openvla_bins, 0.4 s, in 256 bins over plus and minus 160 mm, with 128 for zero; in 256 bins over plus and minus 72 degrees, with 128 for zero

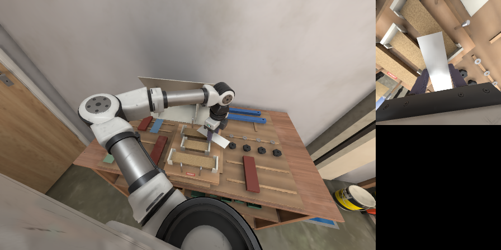R 120 46 599, 0 69 72, 67 -54 52, 49. Base. Camera 590, 0 -69 -72

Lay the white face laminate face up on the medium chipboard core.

86 105 161 128 99 98 106 128 128 128
